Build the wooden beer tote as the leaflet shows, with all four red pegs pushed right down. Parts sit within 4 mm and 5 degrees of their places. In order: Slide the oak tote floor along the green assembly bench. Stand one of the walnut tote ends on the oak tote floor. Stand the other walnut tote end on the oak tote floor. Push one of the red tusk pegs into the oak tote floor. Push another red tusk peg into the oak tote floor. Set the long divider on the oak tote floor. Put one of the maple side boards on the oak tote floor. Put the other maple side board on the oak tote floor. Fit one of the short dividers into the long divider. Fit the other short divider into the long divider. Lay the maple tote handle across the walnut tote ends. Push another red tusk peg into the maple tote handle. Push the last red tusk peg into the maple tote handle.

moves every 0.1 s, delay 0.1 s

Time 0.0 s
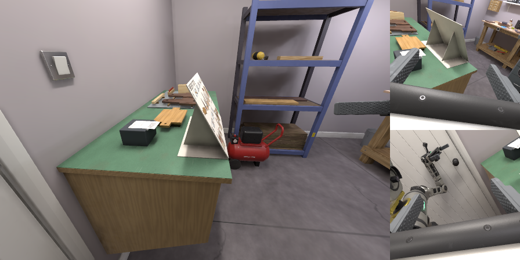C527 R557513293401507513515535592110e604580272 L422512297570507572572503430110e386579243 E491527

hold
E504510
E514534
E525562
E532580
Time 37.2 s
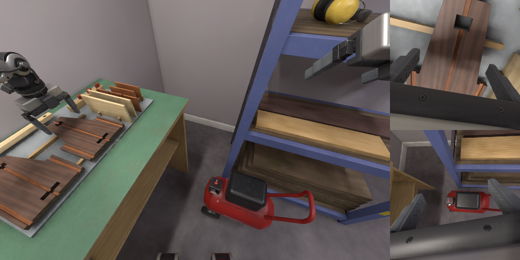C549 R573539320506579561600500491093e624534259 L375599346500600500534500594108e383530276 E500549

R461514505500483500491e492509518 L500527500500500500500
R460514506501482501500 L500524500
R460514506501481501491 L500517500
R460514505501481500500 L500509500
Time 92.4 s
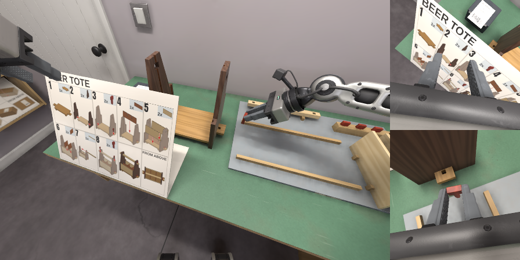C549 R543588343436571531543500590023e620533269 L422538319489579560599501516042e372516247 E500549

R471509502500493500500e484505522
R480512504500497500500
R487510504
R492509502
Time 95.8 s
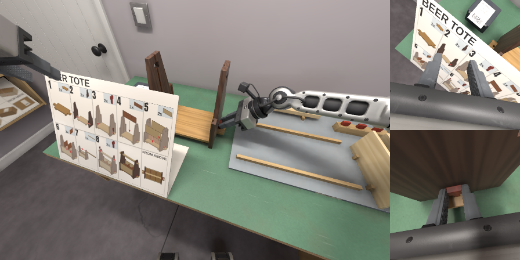C549 R525600345433571523532499595023e609539282 L422537319489579560599501516042e372516247 E500549

R500508500
R500506500
hold
hold
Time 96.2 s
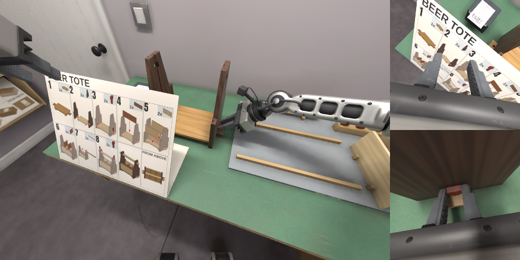C549 R525603345433570523532499595023e608541283 L422537319489579560599501516042e372516247 E500549

hold
R501503500499500500513 L500492500
L500483500500500500497
L500480500
R501498499 L500482500
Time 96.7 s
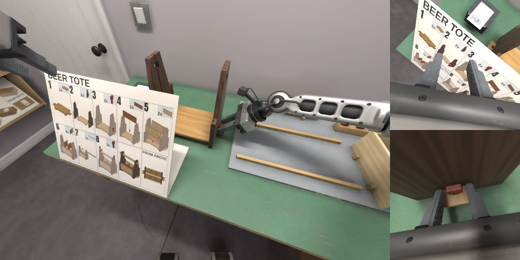C549 R525604345433570523532500595036e608541283 L422534319489579560599501516039e372515248 E500549

R505491498 L500488500
R511485497
R514480495500502500500
R515478494500505500500
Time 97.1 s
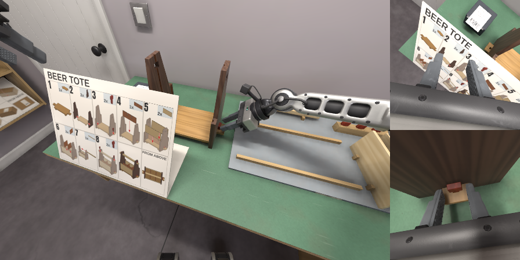C549 R528600344433571523532500595036e610540281 L422528319489579560599501516039e373512249 E500549

R516478493499509499500
R516479493499512499500
R518477492499515500500e515479480
R520475491498518500500e515480477
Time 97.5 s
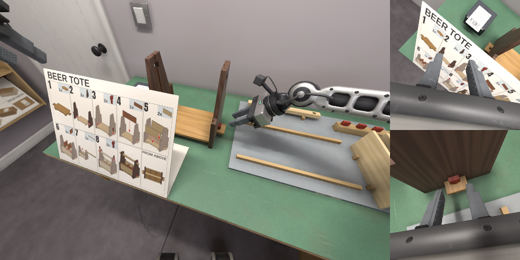C549 R535590341438571532546500589036e618531271 L422529319489579560599501516039e373512249 E500549

R520473490498519499500
R521473490498519499500
R522473490498518499500
R521473490498518499500
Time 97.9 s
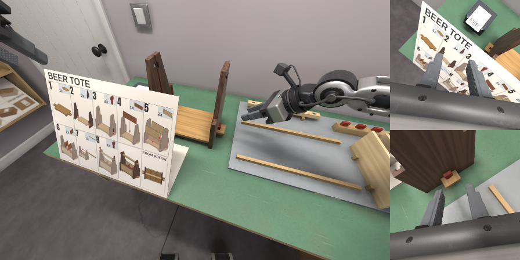C549 R545578337450573547569501572036e624526260 L422529319489579560599501516039e373513249 E500549

R521473490498519499500
R522474490498519499500
R522474489498519500500
R522473489498518500500
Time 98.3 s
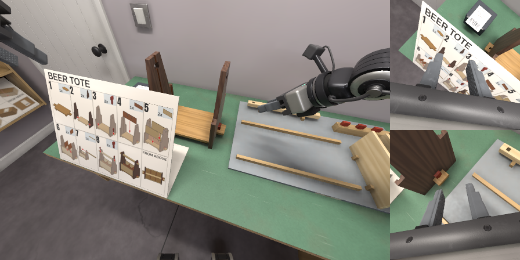C549 R554566332466575557587502549036e627525251 L422529319489579560599501516039e373513249 E500549

R522473489498518499500
R521474489498518499500
R521474489498519499500
R522473488498519499500
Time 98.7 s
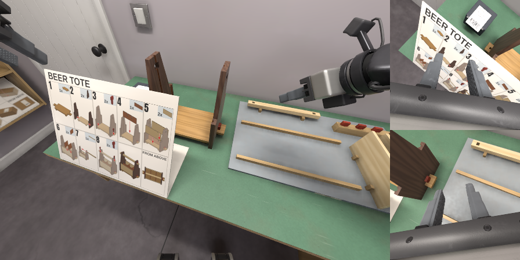C549 R563556327481576562596502527036e628524247 L422529319489579560599501516039e373513249 E500549

R522473488498518499500
R522474488498518499500
R520476489498517499500
R516480491498514499500
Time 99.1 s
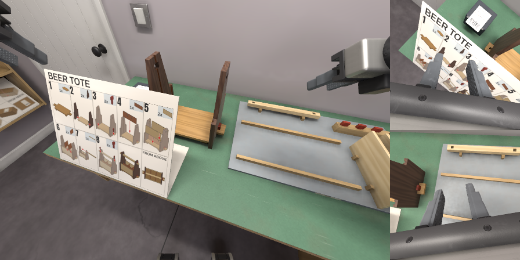C549 R574543321502578563600501495036e628521246 L422529319489579560599501516039e373513249 E500549

R511486494498509499500
R507492497499506499500
R503497498
hold
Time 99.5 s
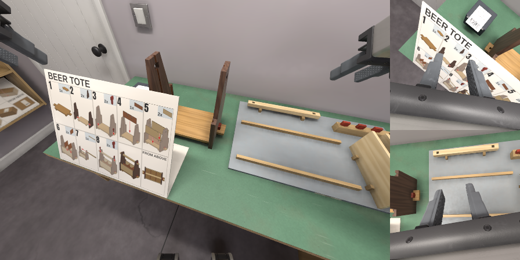C549 R578537319511579561598500483036e627520247 L422529319489579560599501516039e373513249 E500549

R500500500
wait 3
L500500501
hold
hold
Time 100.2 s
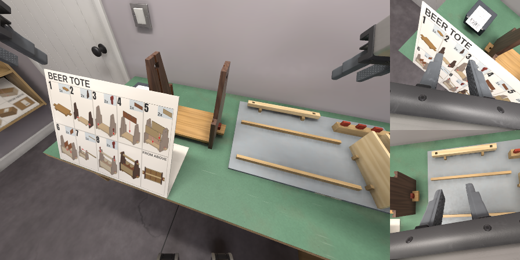C549 R578537319511579561598500482036e627520247 L422529320489579560599501516039e373513249 E500549

hold
B499500496
B495500485
B489500469
L501499499 B484501454
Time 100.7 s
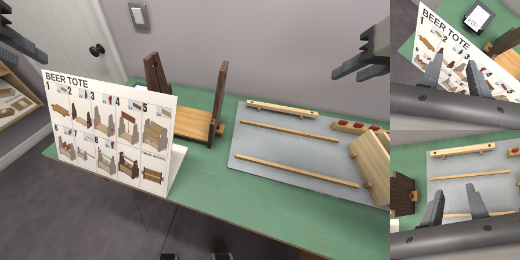C549 R578537319511579560598500482036e628520247 L422529320489579560599501516039e373513248 E500549

R502499498 L502499499 B480501442
B478501435
B477501432
R500500499 L500500500 B477502433
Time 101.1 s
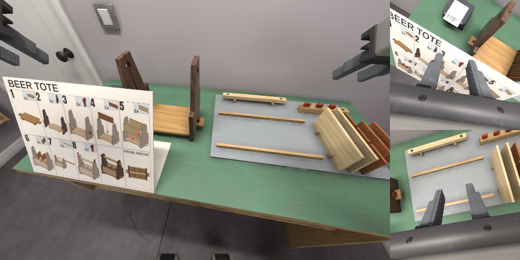C549 R579537319511579561598500482036e628520242 L422529320489579560599501516039e374512251 E500549

B479502439
B483501448
R499500501 B488500461
B493500477
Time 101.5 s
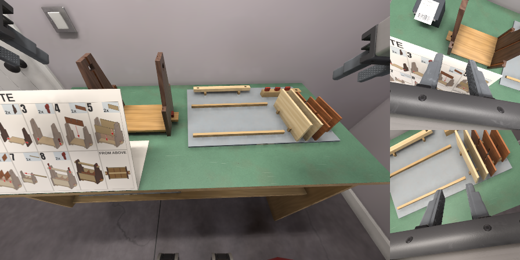C549 R579537319511579561598500482036e628520245 L422529320489579560599501516039e373512250 E500549

R499500502 L499500500 B497500491
R498500502 B500500495
L499500500 B500500490
B500500482
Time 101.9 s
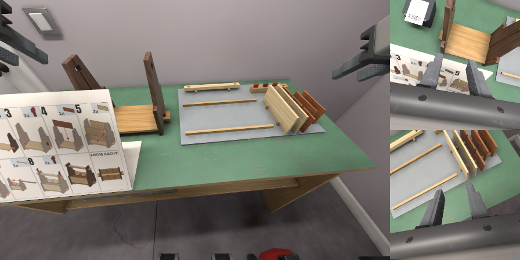C549 R578537319511579561598500482036e628520246 L422529320489579560599501516039e373512249 E500549

B500500474
R501500499 B500500468
L500500501 B500500461
L501500501 B500500455
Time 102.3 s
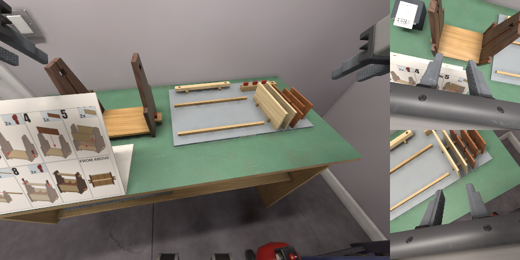C549 R578537319511579561598500482036e627520247 L422529320489579560599501516039e373512249 E500549

B500500449
B500500444
B500500439
B500500435
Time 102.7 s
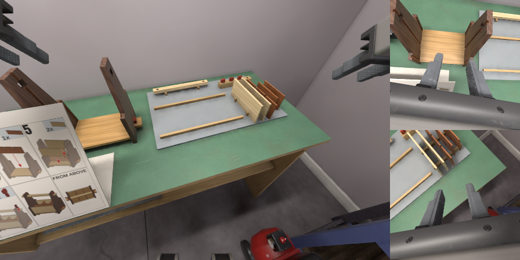C549 R578537319511579561598500482036e628520247 L422529320489579560599501516039e373512249 E500549

R501500499 B500500430
B500500426
L501500500 B500500424
B500500422
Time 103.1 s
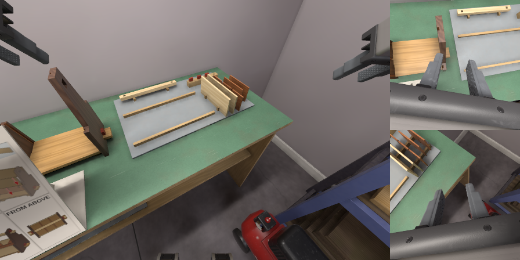C549 R579537318511579561598500482036e628520246 L422529320489579560599501516039e373512249 E500549

B500500419
B500500417
B500500417
B500500417
